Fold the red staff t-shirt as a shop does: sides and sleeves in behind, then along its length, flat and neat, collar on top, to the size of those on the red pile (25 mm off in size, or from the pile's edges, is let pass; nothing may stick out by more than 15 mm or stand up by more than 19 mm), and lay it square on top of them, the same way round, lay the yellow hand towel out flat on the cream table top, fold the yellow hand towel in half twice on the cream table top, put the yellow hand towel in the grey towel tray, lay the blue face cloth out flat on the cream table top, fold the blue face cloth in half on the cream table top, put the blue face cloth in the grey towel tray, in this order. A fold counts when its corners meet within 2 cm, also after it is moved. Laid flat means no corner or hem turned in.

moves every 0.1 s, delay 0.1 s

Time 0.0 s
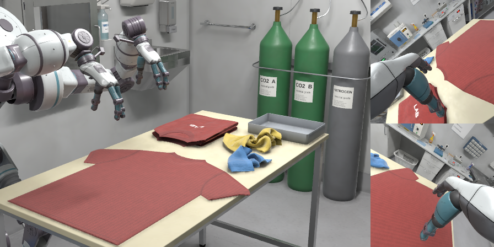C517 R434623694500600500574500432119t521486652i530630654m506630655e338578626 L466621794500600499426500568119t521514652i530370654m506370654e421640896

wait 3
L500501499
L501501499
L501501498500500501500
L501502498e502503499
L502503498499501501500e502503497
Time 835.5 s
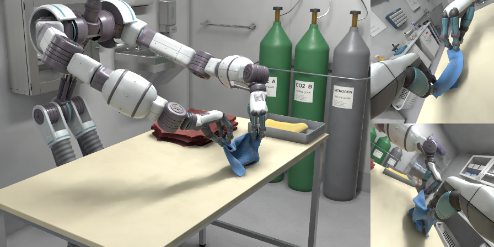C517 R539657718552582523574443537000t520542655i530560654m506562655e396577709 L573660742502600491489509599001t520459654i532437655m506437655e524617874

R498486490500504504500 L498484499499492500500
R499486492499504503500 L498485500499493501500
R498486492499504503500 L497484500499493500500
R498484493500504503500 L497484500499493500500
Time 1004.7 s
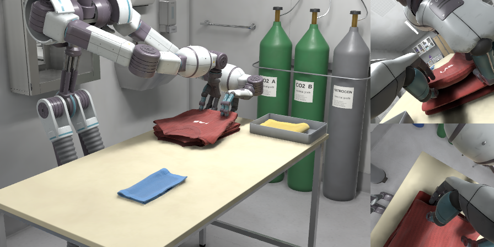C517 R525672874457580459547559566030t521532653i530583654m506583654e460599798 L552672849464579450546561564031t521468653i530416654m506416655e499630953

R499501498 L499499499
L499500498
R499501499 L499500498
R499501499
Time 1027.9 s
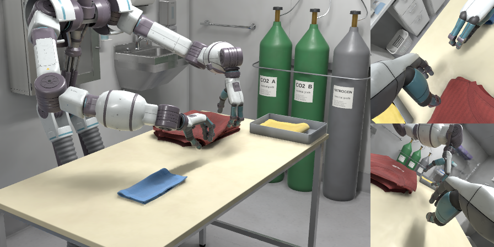C517 R520669746533588533563453562031t521532653i530583654m506584655e379615726 L546656789474590535451457575072t521489653i530396655m505396655e520610900

L491508500508487506500
L492508500507487505500
L491509500506488505500
L493509501506490505500
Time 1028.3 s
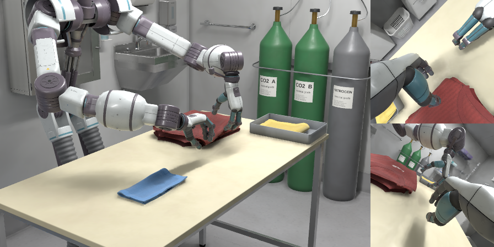C517 R520669746533588533563453562031t521532653i530583654m506584655e379615726 L542659789459583538441444559072t521489654i530396655m505396655e518612894

L493509500505492504500
L495508499503494503500
L496508500502496502500
L498505501
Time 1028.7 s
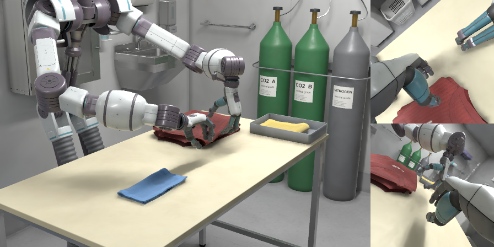C517 R520669746533588533563453562031t521532653i530583654m506584655e379615726 L538663789448577537438436547072t521489653i530396655m505396655e516614890

Le501497500
hold
hold
L500502500
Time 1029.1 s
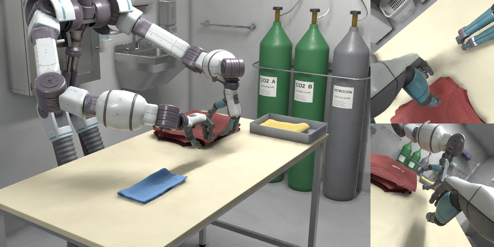C517 R520668746534588533563453562031t521532653i530583654m506584655e379615726 L538664789447577537438436545072t521489653i530396655m505396655e516613890

L500503500
L500504500
L500505501501500499500
L500506501
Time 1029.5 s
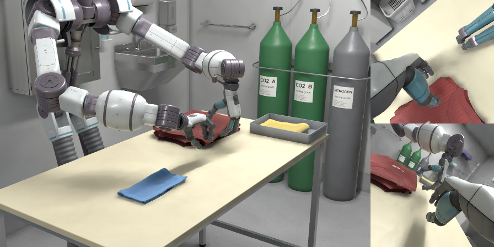C517 R520669746534588533563453562031t521532653i530583654m506584655e379615726 L538665789447577537438436545072t521489653i530396655m505396655e516614890

L500506500
L499506500
L499505500
L499506501
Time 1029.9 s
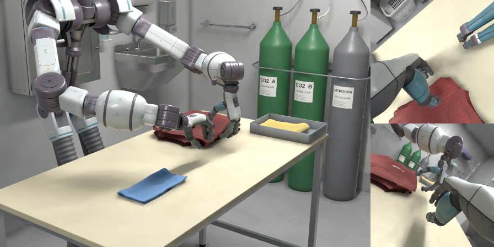C517 R520669746533588533563453562031t521532653i530583654m506584655e379615726 L538668790448577538438436544072t521489653i530396655m505396655e516614890

L500506501
L500506500
L500505500
L499506500
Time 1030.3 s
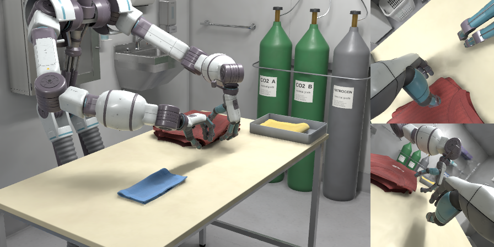C517 R520669746534588533563453562031t521532653i530583654m506584655e379615726 L538670790448577538438436544072t521489653i530396655m505396655e515615890

L500506500
L500505500
L500505500
L499506500
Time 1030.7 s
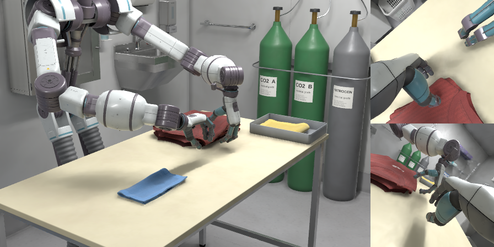C517 R520669746534588533563453562031t521532653i530583654m506584655e379615726 L537673790448577538438436544072t521489653i530396655m505396655e514616890

L500506500
L500505500
L500505501
L499506501
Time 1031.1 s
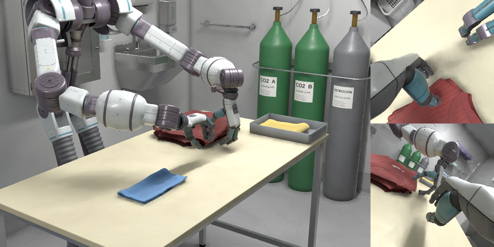C517 R520669746534588533563453562031t521532653i530583654m506584655e379615726 L537675790448577538438436544072t521489653i530396655m505396655e514617890

L500506500
L500505500
L499503500
L497502502
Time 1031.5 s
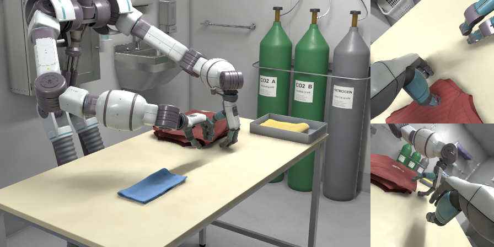C517 R520669746534588533563453562031t521532653i530583654m506584655e379615726 L537678790448577538438436544072t521489653i530396655m505396655e513618890

L496500503
L496500503
L496499503
L496500503
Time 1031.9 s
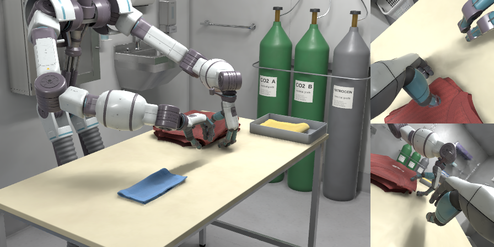C517 R520669746534588533563453562031t521532653i530583654m506584655e379615726 L536678791448577538438436545072t521489653i530396655m505396655e513619892

L496500503
L495500504
L495500504
L495500504
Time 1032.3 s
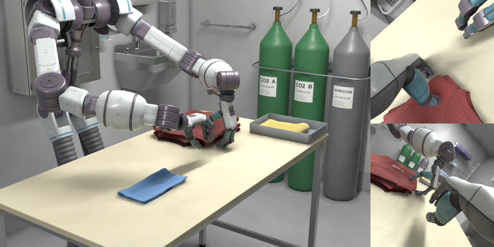C517 R520669746534588533563453562031t521532653i530583654m506584655e379615726 L534678792448577538437436545072t521489653i530396655m505396655e513620894

L495500503
L496500503
L496500503
L495500503
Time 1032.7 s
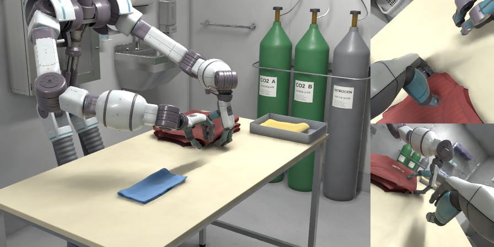C517 R520669746534588533563453562031t521532653i530583654m506584655e379615726 L532678794448577538438436545072t521489653i530396655m505396655e513621896

L495500503
L496500503
L497500503
L498500502
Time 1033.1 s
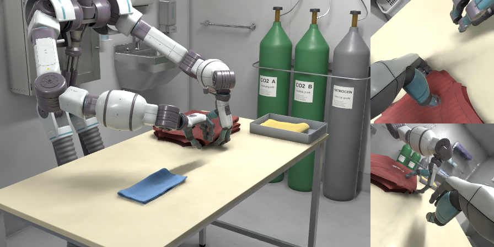C517 R520669746534588533563453562031t521532653i530583654m506584655e379615726 L530678795448577538437436545072t521489653i530396655m505396655e513621898

hold
hold
hold
L500500500500500501500
L500499500
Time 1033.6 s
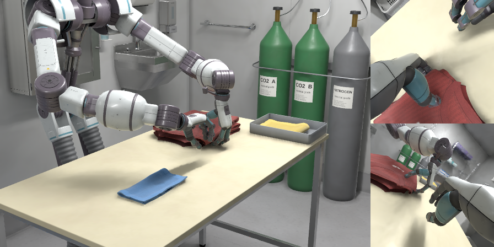C517 R520669746534588533563453562031t521532653i530583654m506584655e379615726 L529678796448577538438436545072t521489653i530396655m505396655e513622898

L500498500500500501500
L500496500501500501500
L500496500501500502500
L500495500501500502500e503495497
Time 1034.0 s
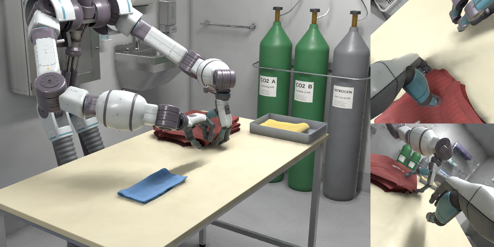C517 R520669746534588533563453562031t521532653i530583654m506584655e379615726 L529677796447575538439434544072t521489653i530396655m505396655e513621898

L501494499502500502500
L502493499502500503500
L502493498502500504500
L502492498503500504500
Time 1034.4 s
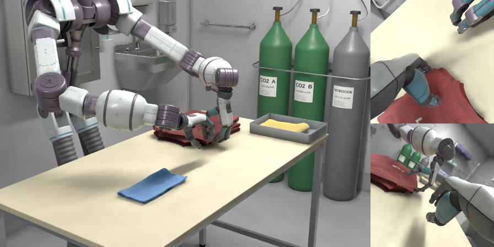C517 R520669746534588533563453562031t521532653i530583654m506584655e379615726 L530674796443572540442431542072t521489653i530396655m505396655e514619896

L502491498503500504500
L502492499503500504500
L501493499503500504500
L501493499503500503500
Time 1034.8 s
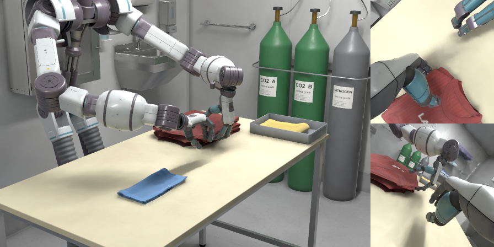C517 R520669746534588533563453562031t521532653i530583654m506584655e379615726 L530670795439567543446425539072t521489653i530396655m505396655e514617892

L500493500502500503500e504492495
L500493500502500503500e506490497
L500495501502500502500e505490498
L500497500e504492498
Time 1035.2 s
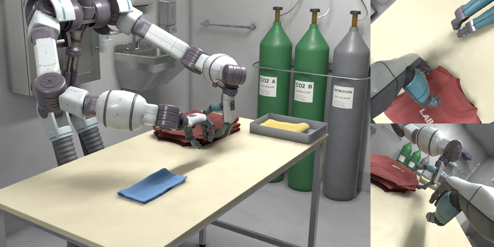C517 R520669746533588533563453562031t521532653i530583654m506584655e379615726 L530667795436562546450421536072t521489654i530396655m505396655e516613889

Le503494499
hold
hold
hold
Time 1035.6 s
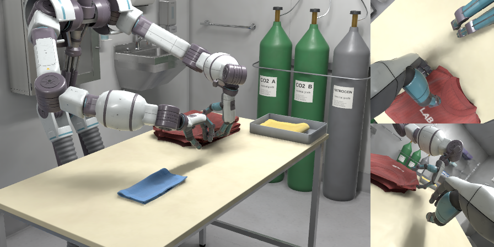C517 R520669746534588533563453562031t521532653i530583654m506584655e379615726 L530667795436562546450421536072t521489653i530396655m505396655e517612889

hold
L500501500t500496500i500502500m500502500
L501502499t500493500i500505500m500505500
L501502499m500505500
L502502499t500496500i500505500m500505500
L502503499t500497500i500505500m500506500
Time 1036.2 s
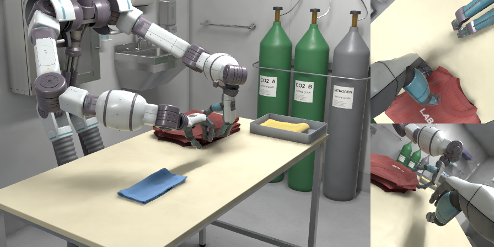C517 R520669746534588533563453562031t521532653i530583654m506584655e379615726 L530667795436562546450421536062t521483654i530400655m505400655e517612888

L501503499t500497500i500505500m500506500
L501503499t500497500i500505500m500506500
L502502499t500496500i500505500m500506500
L502502499t500496500i500505500m500506500
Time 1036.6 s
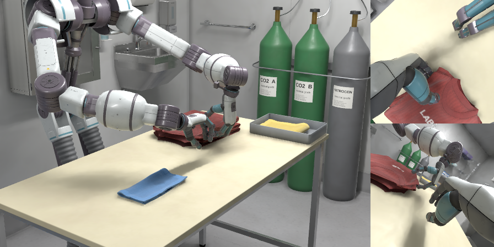C517 R520669746533588533563453562031t521532653i530583654m506584655e379615726 L531668794436562546450421536053t521480654i530406655m505407655e516612888

L501502499t500496500i500505500m500506500
L501503499t500495500i500505500m500506500
L502503499t500495500i500505500m500506500
L502503499t500495500i500505500m500506500
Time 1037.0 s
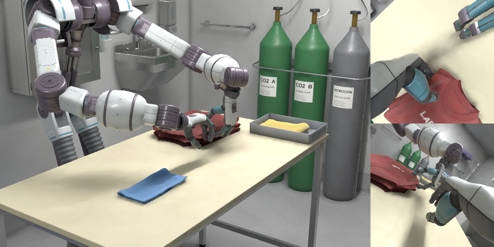C517 R520669746534588533563453562031t521532653i530583654m506584655e379615726 L532669794436562546450421536039t521474654i530413655m505416655e516612887

L502502499t500495500i500505500m500506500
L501502499t500494500i500505500m500506500
L501502499t500494500i500505500m500506500
L501503499t500494500i500505500m500506500
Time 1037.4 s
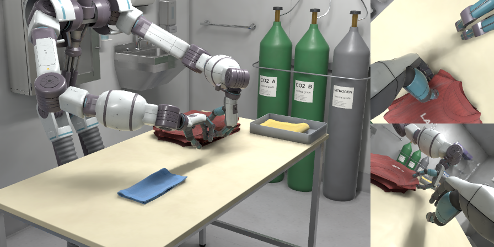C517 R520669746534588533563453562031t521532653i530583654m506584655e379615726 L533670793436562546450421536025t521467654i530419655m505423655e516612886

L502502498t500494500i500506500m500506500
L502502498t500494500i500506500m500506500
L501502499t500494500i500506500m500507500
L501503499t500494499i500506499m500507499
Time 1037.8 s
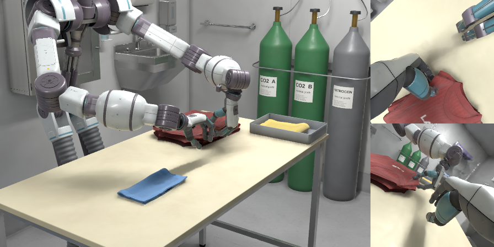C517 R520669746534588533563453562031t521532653i530583654m506584655e379615726 L533671793436562546450421536013t522461654i530426655m505430655e516612885

L501503499t500494500i500506500m500507499
L501501499t500494500i500505500m500506499
Lt500493500i500506500
Lt500497499i500508499
